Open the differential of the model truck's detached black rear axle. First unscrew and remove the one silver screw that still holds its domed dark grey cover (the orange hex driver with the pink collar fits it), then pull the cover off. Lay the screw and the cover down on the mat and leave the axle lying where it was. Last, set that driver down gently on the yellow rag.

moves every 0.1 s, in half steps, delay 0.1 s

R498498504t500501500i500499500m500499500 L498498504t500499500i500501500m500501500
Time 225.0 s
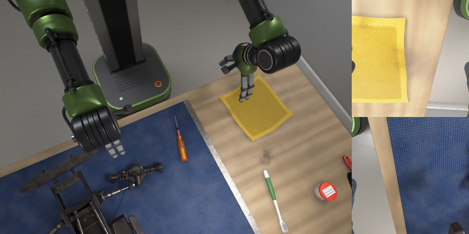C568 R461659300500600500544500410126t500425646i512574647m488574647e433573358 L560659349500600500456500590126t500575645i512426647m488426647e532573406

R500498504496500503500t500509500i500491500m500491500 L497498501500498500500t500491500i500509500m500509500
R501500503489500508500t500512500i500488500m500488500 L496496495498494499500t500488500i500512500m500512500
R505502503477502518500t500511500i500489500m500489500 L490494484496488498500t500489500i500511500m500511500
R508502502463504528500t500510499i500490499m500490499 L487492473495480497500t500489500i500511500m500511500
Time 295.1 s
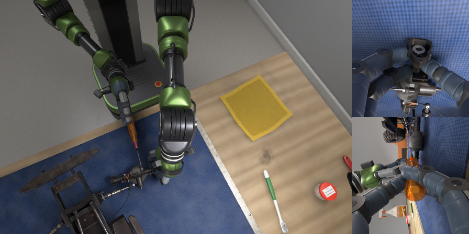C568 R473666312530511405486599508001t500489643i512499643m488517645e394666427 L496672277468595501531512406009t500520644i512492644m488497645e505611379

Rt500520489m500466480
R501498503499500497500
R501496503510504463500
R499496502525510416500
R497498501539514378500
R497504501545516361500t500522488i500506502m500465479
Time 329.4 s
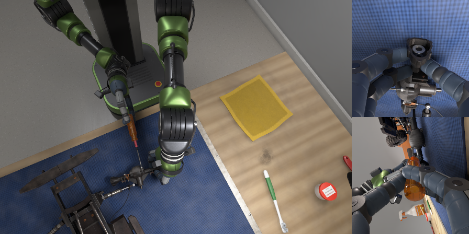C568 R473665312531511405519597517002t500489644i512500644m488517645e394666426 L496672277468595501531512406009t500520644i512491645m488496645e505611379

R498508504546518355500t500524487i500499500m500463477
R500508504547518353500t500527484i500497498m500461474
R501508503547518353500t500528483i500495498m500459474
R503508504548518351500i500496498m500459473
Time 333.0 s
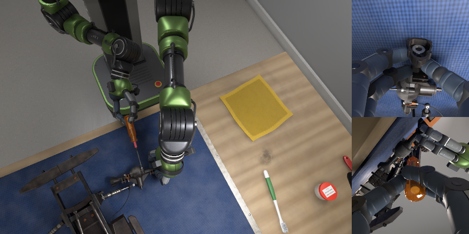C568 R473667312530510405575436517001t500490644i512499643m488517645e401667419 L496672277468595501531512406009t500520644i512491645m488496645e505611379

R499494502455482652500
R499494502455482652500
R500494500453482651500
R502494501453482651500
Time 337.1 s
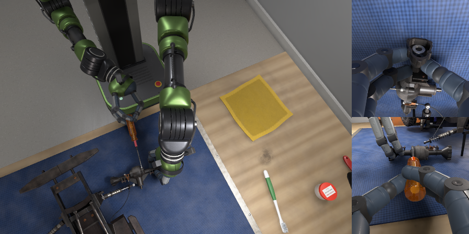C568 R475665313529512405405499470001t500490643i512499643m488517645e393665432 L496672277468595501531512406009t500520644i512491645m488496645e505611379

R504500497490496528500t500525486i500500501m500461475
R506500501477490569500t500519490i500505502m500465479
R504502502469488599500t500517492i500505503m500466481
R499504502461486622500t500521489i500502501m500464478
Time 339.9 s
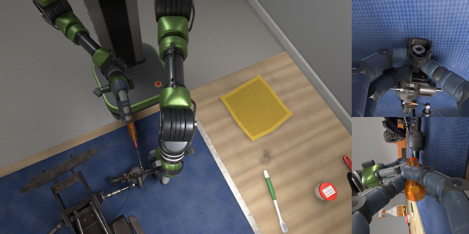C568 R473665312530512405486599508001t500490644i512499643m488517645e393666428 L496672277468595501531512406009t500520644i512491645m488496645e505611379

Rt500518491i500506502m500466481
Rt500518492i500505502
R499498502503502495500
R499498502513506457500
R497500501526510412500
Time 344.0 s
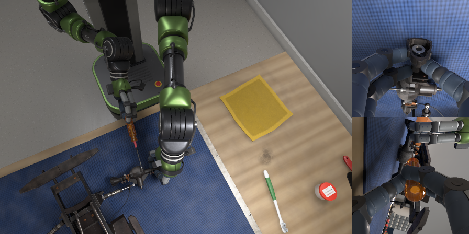C568 R474668312531510405547412506001t500490644i512499643m488517645e400667420 L496672277468595501531512406009t500520644i512491644m488496645e505611379

R496494500453484651500
R496492500453484651500
R497492501453484651500
R497492501452484653500
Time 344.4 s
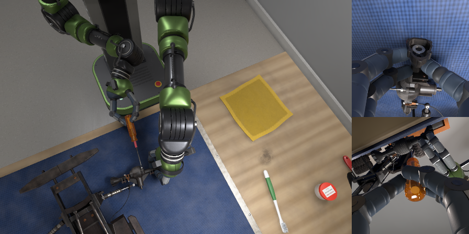C568 R472667312531511406594481529001t500490644i512499643m488517645e401667419 L496672277468595501531512406009t500520644i512491644m488496645e505611379

R500492500452484653500
R502492501452482653500
R502492501453482651500
R504494502453482651500
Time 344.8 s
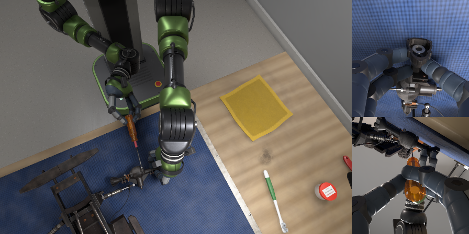C568 R472666312530512405570564531001t500490644i512499643m488517645e399667421 L496672277468595501531512406009t500520644i512491644m488497645e505611379

R505496503451482650500
R504500505457484635500
R502502505472490593500
R499502506
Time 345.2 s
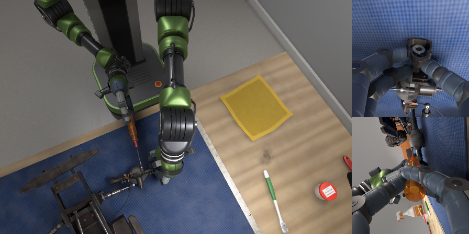C568 R473665312530512405499599512001t500490644i512499643m488517645e394666426 L496672277468595501531512406009t500520644i512491644m488497645e505611379

hold
R500498504497498505500
Rt500525486i500501500m500462476
Rt500519491i500505503m500465480
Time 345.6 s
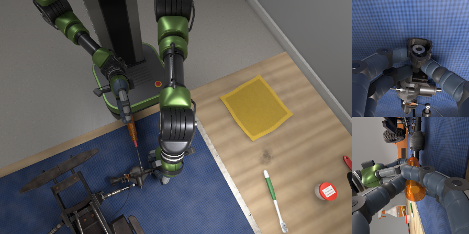C568 R473665312529512405486599508001t500490644i512499643m488517645e393666428 L496672277468595501531512406009t500520644i512491644m488496645e505611379

Rt500518491i500506502m500467481
R499498502502500496500
R499498502511504461500
R497500501525510416500
R497502501538516380500
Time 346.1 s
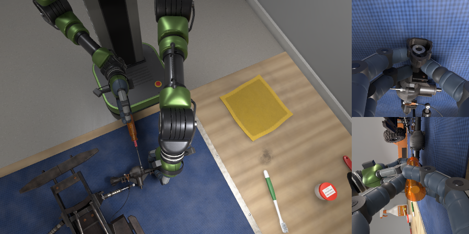C568 R473665313530512405487599508002t500489644i512500643m488517645e393666427 L496672277468595501531512406009t500520644i512491644m488496645e505611379

R496506500545518361500t500520490i500503502m500465479
R497508501546520355500t500523487i500500501m500462477
R498510504547520353500t500527484i500497499m500460475
R502510505547520353500t500528482i500496498m500459473
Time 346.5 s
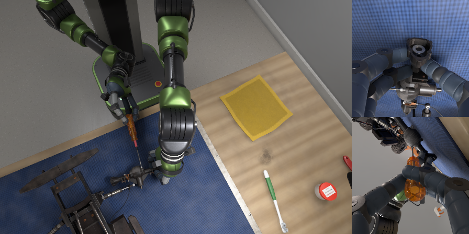C568 R472665312531511406559575528002t500489644i512500644m488517645e397667422 L496672277468595501531512406009t500520644i512491644m488496645e505611379

R503508504547518353500
R504506505547518353500t500528483
R504504505548518351500
R506504505548518351500
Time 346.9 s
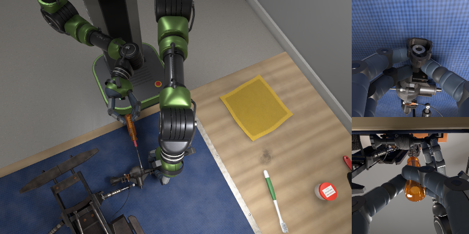C568 R472666312531510405595508531001t500490643i512499643m488517645e401667419 L496672277468595501531512406009t500520644i512491644m488496645e505611379

R507502504548516351500
R507500504547516353500
R509498505547516353500
R508496506548516351500
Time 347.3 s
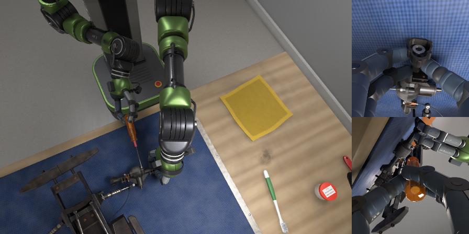C568 R473667313530510405560421510001t500490643i512499643m488517645e401667419 L496672277468595501531512406009t500520644i512491644m488496645e505611379

R506494505546516350500
R504494505546516350500
R504492505546516350500
R503492504546516350500
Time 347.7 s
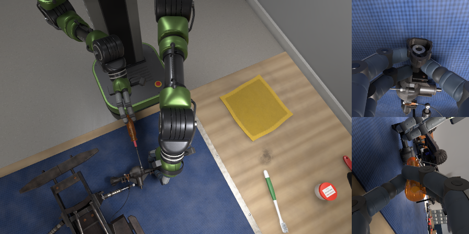C568 R474667313529510405491401486001t500490643i512499643m488517645e397667424 L496672277468595501531512406009t500520644i512491644m488496645e505611379

R501492503545516352500
R499492502542516362500
R497492501538514375500
R496492500532512390500
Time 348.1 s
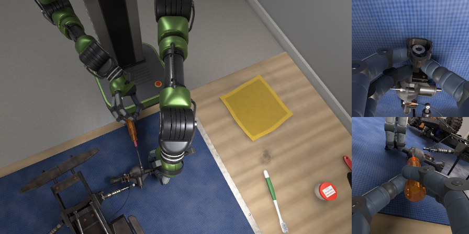C568 R475666313529512405420448469001t500490643i512499643m488517645e394666430 L496672277468595501531512406009t500520644i512491644m488496645e505611379

R495496497521510425500
R497498496510506464500
R502500496493498517500t500526485i500499500m500461475
R504500500479492561500t500521489i500504502m500464478
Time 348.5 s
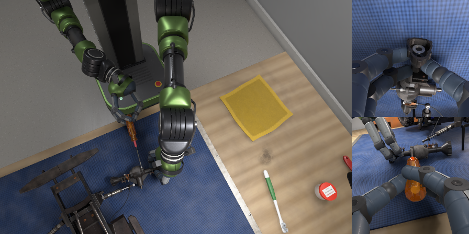C568 R474665313529512405404506472001t500490643i512499643m488517645e393665433 L496672277468595501531512406009t500520644i512491644m488496645e505611379

R504502502470488593500t500517492i500506503m500466481
R502504501463486618500t500520490i500503501m500464479
R499506502459484634500t500524486i500498499m500462476
R496506500456484646500t500528483i500495497m500460474
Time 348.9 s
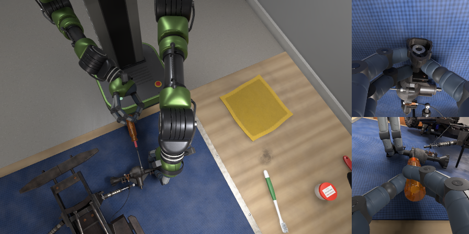C568 R475666313530511405410470468002t500489644i512500644m488517645e394666431 L496672277468595501531512406009t500520644i512491644m488497645e505611379

R494504499454484650500
R494502499454484650500i500496498
R494500499454484650500i500497499
R494500499455484652500
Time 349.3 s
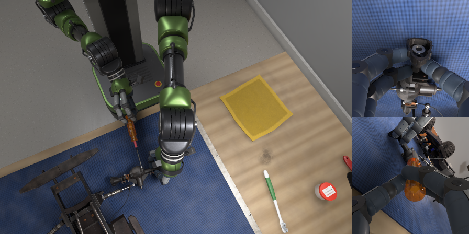C568 R475667313531510405464409479001t500490644i512499643m488517645e397667425 L496672277468595501531512406009t500520644i512491644m488497645e505611379

R494498499455484652500
R494498499453484651500
R496498500453484651500
R497496501453484651500
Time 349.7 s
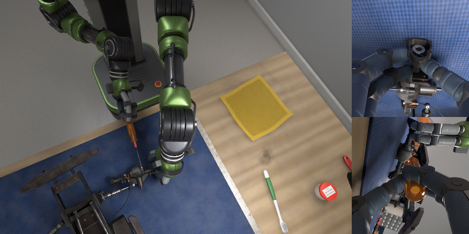C568 R473667312531511405555417508001t500490644i512499643m488517645e401667420 L496672277468595501531512406009t500520644i512491644m488497645e505611379

R498494499453484651500
R498494499453484651500
R499494502453484651500 Lt500467484m500520489
R499494502453482651500
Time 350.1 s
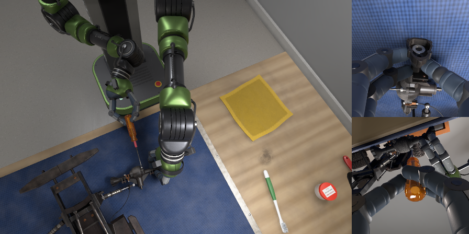C568 R472667312531511405595490530001t500490644i512499643m488517645e401667419 L496672277468595501531512406009t500520644i512491644m488497645e505611379

R502494501453482651500
R502496501453482651500
R504496502453482651500
R505498503453482651500
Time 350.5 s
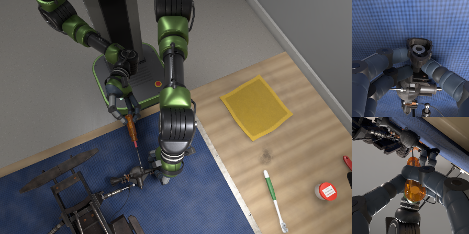C568 R472665312531512405564571529001t500490644i512499643m488517645e398667422 L496672277468595501531512406009t500521644i512492644m488497645e505611379

R504500505458484638500
R502502505471490595500
R499502506
hold
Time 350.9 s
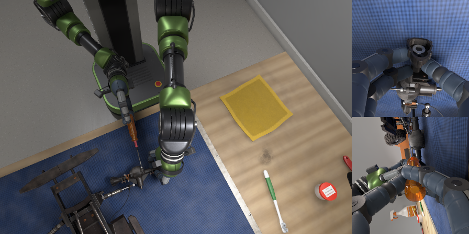C568 R473665312530512405493599511001t500490644i512499644m488517645e394666427 L496672277468595501531512406009t500520644i512492644m488497645e505611379

hold
Rt500522488i500502501m500463478
Rt500518491i500506502m500466481
hold
